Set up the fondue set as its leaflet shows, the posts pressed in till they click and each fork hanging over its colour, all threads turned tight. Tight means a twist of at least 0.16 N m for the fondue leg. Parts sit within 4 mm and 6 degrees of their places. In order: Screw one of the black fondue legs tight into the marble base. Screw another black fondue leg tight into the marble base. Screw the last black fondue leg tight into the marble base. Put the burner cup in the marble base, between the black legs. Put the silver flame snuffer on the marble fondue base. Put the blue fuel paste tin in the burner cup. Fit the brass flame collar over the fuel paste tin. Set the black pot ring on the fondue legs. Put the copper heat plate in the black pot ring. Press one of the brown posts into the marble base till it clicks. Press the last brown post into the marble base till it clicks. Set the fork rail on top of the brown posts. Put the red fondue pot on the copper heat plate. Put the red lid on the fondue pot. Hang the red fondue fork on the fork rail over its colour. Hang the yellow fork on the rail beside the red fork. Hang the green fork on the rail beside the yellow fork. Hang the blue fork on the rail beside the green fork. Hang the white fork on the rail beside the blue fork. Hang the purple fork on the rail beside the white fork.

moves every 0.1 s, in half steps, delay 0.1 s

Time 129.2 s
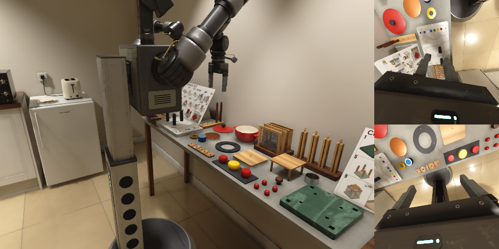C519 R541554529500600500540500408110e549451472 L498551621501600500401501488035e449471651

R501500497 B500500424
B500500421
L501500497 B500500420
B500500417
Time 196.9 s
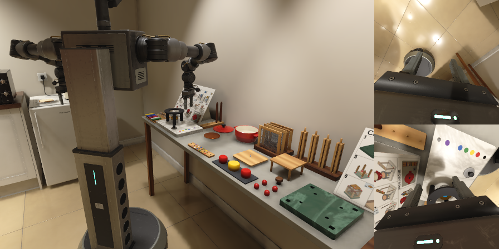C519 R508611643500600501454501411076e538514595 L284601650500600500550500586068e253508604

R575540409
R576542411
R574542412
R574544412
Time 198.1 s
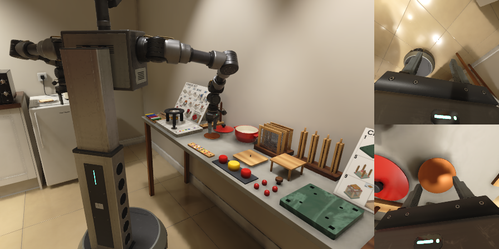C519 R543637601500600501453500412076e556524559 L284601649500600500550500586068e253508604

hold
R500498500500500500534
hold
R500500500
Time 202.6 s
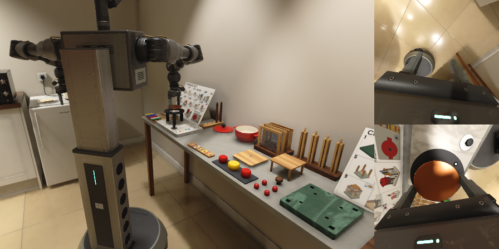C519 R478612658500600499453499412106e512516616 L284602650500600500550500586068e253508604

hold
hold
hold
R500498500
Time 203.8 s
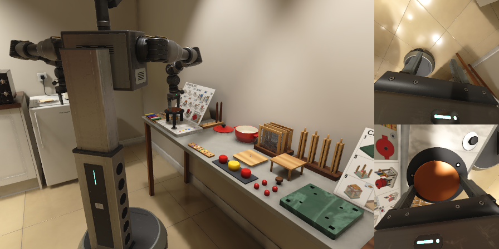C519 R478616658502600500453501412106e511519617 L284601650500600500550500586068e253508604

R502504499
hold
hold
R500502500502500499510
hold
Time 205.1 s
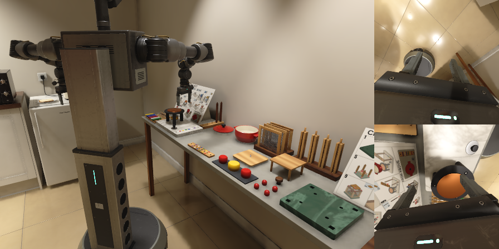C519 R503603656494599508428501431110e534512601 L284601649500600500550500586068e253508604

R624478492514552511500
R624478492516552510500e565494412
R625480494518552509500e554494422
R629482492517552507500
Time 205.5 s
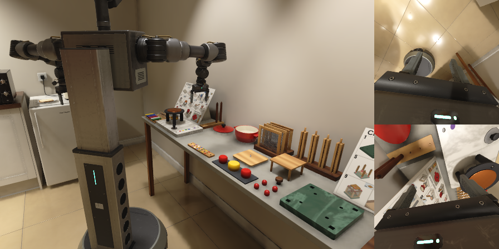C519 R530598654492597523407501464110e548511582 L284601650500600500550500586068e253508604

R623486494516548505500
R613492496514542502500
R588500499509528500500
R560508503506516499500
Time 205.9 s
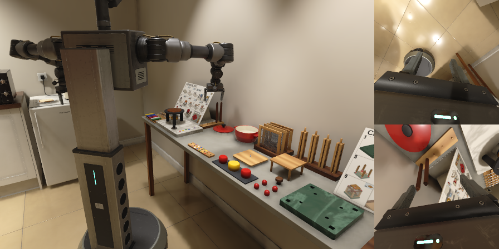C519 R554597653498594533400500494110e553512572 L284601649500600500550500586068e253508604

R534508505
R514506502
hold
hold
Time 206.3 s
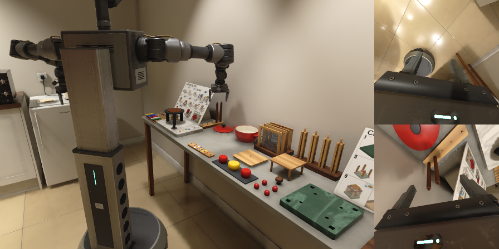C519 R558598654499594535400501496110e553513572 L284601650500600500550500586068e253508604

hold
R499520507498500501460
R499542516499500503460
R497560524499500503460
R498570526500500500460
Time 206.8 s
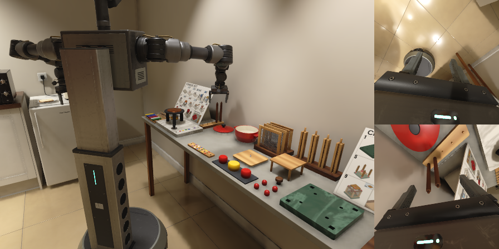C519 R558604656498594534400500496095e550517576 L284601649500600500550500586068e253508604

R498570526502500499460
R499564523502500499460
R499548516500500500465
R499532512
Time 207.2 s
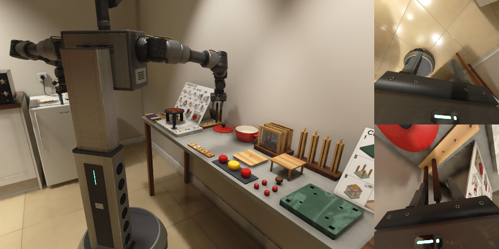C519 R557618661498594534400500496037e545526584 L284601650500600500550500586068e253508604

R501516506
R501504502
hold
hold
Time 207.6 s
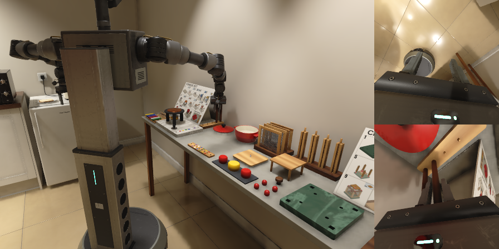C519 R557621662498594534400499496024e543527585 L284601650500600500550500586068e253508604

R500500500500500500476
hold
hold
hold
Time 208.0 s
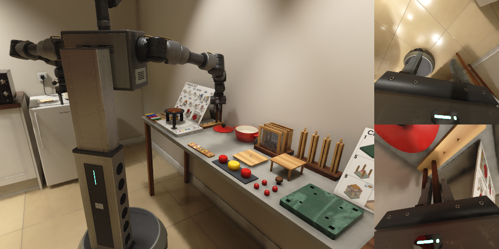C519 R558621662498594534400499496016e543527586 L284601650500600500550500586068e253508604

hold
hold
R500496500
R500476500
R496456497
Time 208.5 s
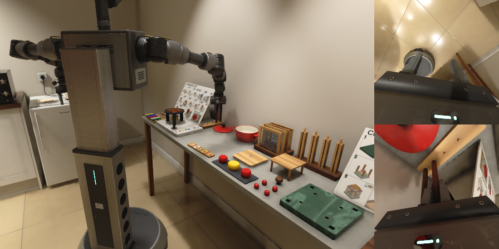C519 R557621662498594534400499496015e544526585 L284601650500600500550500586068e253508604

R480446483
R459450465500500500500
R435466444
R413484428e533484438
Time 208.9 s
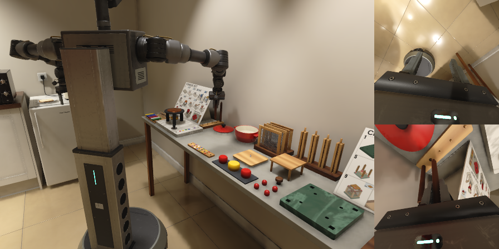C519 R552610658499594534400500497015e551520575 L284601650500600500550500586068e253508604

R401498423
R401504423
R411510429
R425516438
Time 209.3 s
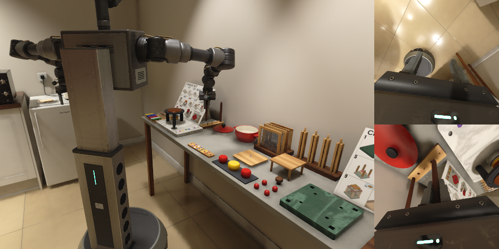C519 R531609641499594535400500496015e555520565 L284601649500600500550500586068e253508604

R446522456
R468524474
R485516488
R496506497
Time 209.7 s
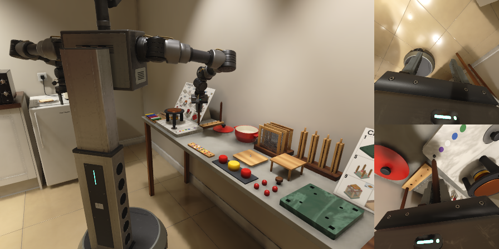C519 R521614633499594534400500496015e555522563 L284601649500600500550500586068e253508604

hold
hold
R500502500
R499506498
R499510498
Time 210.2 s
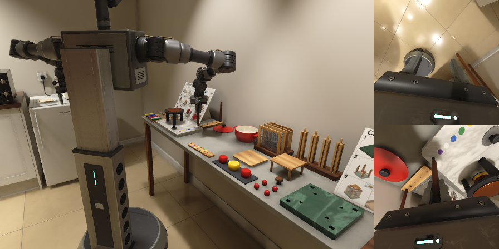C519 R521614633498594534400500496015e555523564 L284601649500600500550500586068e253508604

R500514500
R500516500
R500518500
R500516500
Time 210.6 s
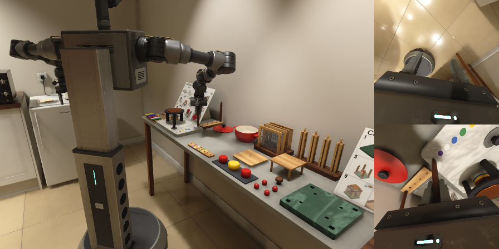C519 R521617633499594534400500496015e554525564 L284601649500600500550500586068e253508604

R500516500
R500510500
hold
hold
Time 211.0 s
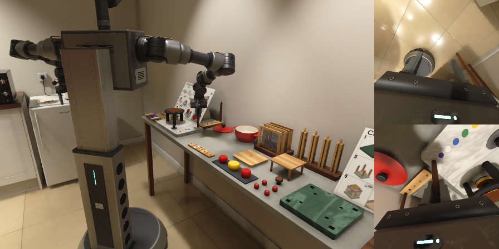C519 R521620633499594534400500496015e554526564 L284601649500600500550500586068e253508604

hold
R498502501500500500513
hold
hold
R500500500
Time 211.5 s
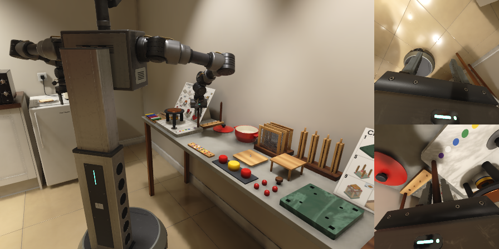C519 R521620633499594534400500496028e554526564 L284601649500600500550500586068e253508604

R499500498497500499500
R500500496487500500500
R500502496475500500500
R502502495465500498500e473484570
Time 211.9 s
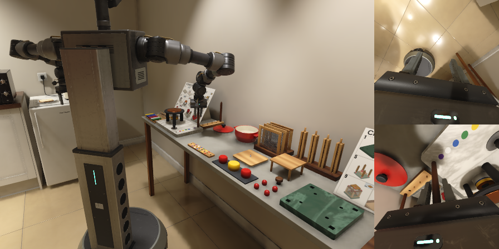C519 R521620632498596528400500496028e552525569 L284601649500600500550500586068e253508604

R501502493461500498500
R501500493467500497500
R501500493476500497500
hold
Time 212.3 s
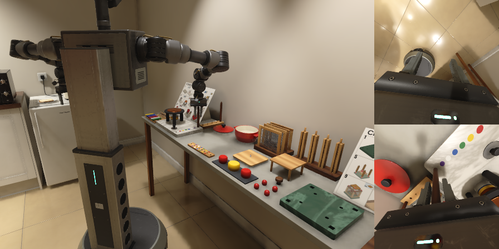C519 R521621631500600504400500496028e546523582 L284602650500600500550500586068e253508604

R501500497496502500500
R501500497
hold
R500500500500500500472
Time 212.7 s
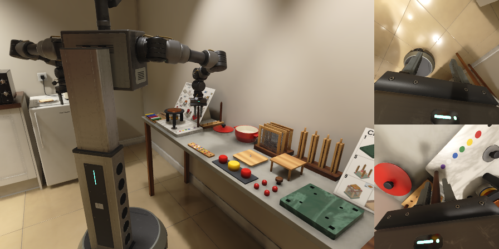C519 R521621630500600500400500497028e546523583 L284601649500600500550500586068e253507604

hold
hold
hold
hold
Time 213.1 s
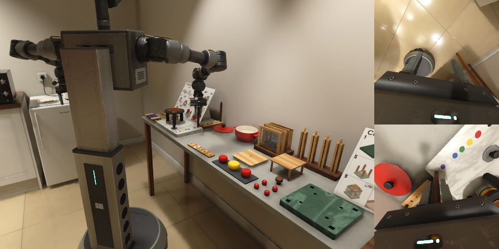C519 R521621631500600500400500497015e546523583 L284601650500600500550500586068e253507604

hold
hold
R500506500
R500514500
R500522500
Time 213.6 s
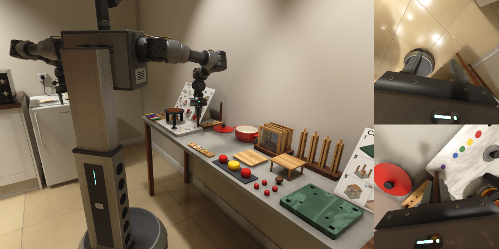C519 R521621631500600500400500497015e546523583 L284601649500600500550500586068e253507604

R500528500
R500536500
R499540498
R499536498
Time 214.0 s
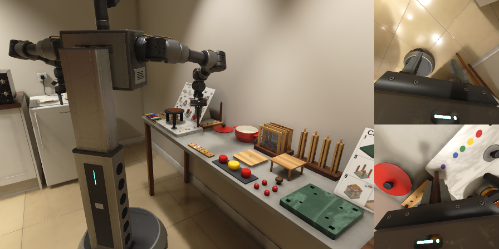C519 R521622631500600501400500497016e545524583 L284601649500600500551499586068e253507604

hold
hold
hold
R499526498
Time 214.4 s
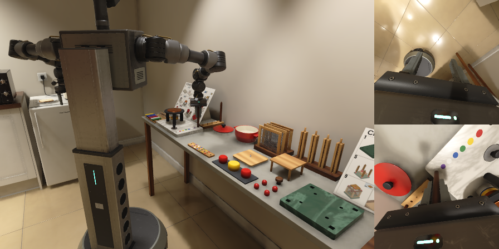C519 R521622631500600501400500497015e545524583 L284602649500600500551499586068e253507604

R499516498
R499506498
R499498498
R499496498
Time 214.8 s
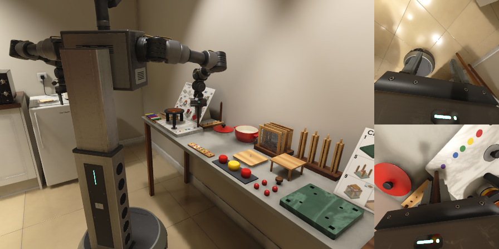C519 R521622631500600501400500497015e546524583 L284601649500600500550500586068e253508604

hold
hold
hold
R499496498499498498517
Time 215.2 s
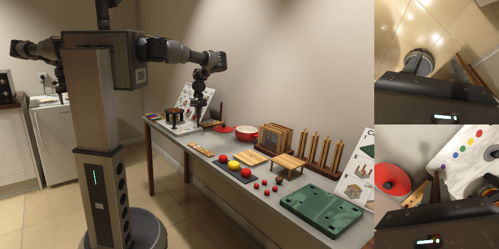C519 R521622631500600501400500497015e546524583 L284601650500600500550500586068e253508604

hold
hold
hold
R500496500
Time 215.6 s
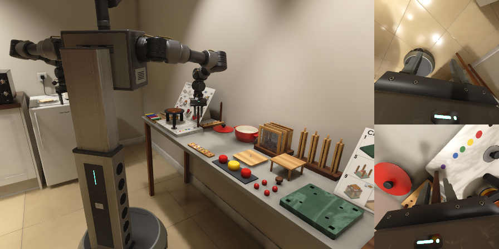C519 R521621630501600501400501496032e546523583 L284601649500600500550500586068e253507604

R501478502
R500456500
R499444498
R499440498
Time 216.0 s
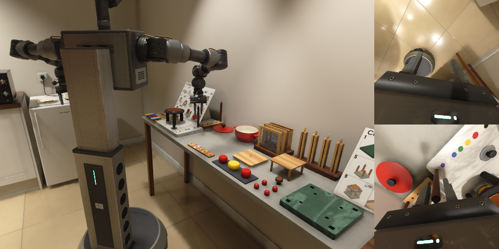C519 R521613631501600501400501496032e547519582 L284601650500600500550500586068e253507604

R500440500e505450502
R500442500498502501500e504442503
R500438500e503442501
R504442500498508501500e500438500
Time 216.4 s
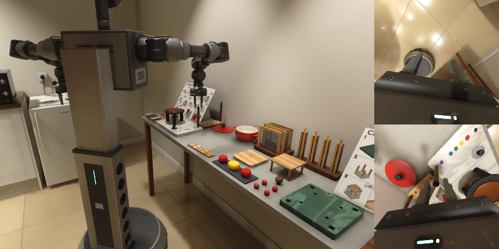C519 R521600631500600500400500497032e548508582 L284601650500600500550500586068e253507604

R519454506494534501500e492442511
R533468512489562501500e487456518
R538484516486580503500e486478521
R538496516485588506500e484488522
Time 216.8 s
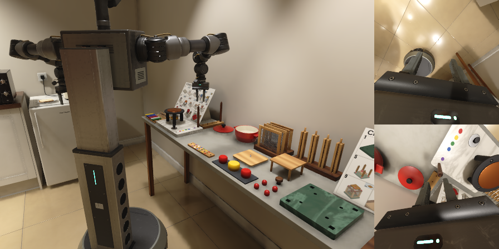C519 R527593633498600494407500536032e546499585 L284601649500600500550500586068e253507604

R535500516487590509500e489500514
R533500516488592511500
R532502515489592513500
R532504517491592514500
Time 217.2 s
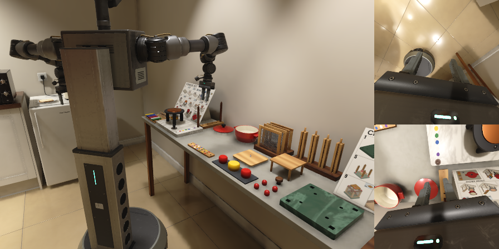C519 R534593636484598490449500586032e545501587 L284601649500600500550500586068e253507604

R533504519496592513500
R532504522498592514500
R533504524502592517500
R535504524504592516500
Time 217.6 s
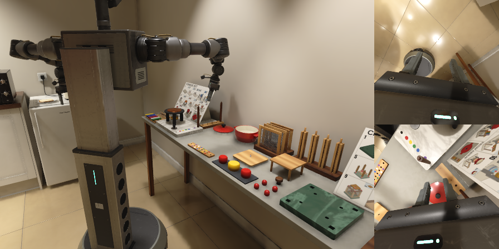C519 R541594641470595504516500599032e549508581 L284601650500600500550500586068e253507604

R537506524506592515500
R538506525509592513500
R539506527513592511500
R542504528514592511500
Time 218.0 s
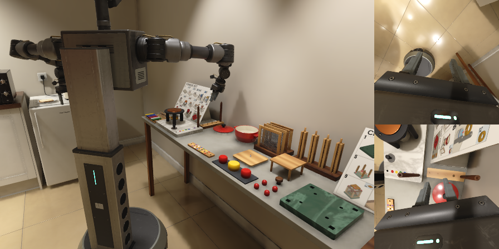C519 R549595647472591530574500567032e555515567 L284601650500600500550500586068e253507604

R543506527515592508500
R543506527518590504500
R541508526517584502500
R539510523516576501500e502518486
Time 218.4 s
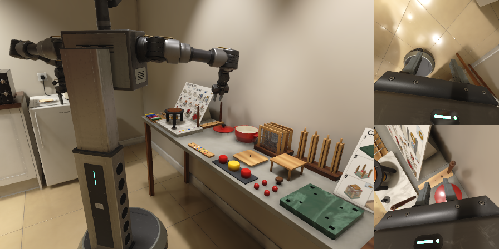C519 R558596652496586552600500508032e557521557 L284601649500600500550500586068e253507604

R532514522511554499500e497512504
R524516519508534498500
R514512513504518500500
hold
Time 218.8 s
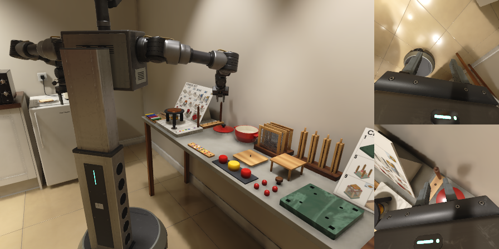C519 R563599656512582556598500479032e557523558 L284601650500600500550500586068e253508604

hold
hold
hold
R505518509
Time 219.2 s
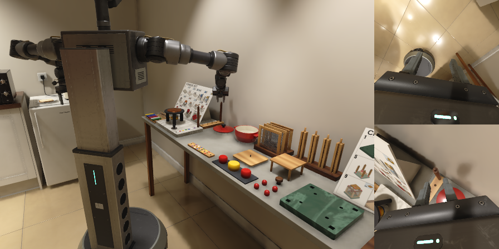C519 R564599656512582556598500478032e557523558 L284601649500600500550500586068e253508604

R508538520
R509556534500502500500
R511562542
R509564543
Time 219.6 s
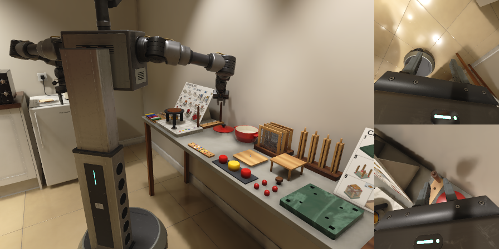C519 R566610662513582555597500477032e553529566 L284601649500600500550500586068e253508604

R509556538
R506542529
R504528521
R503514510
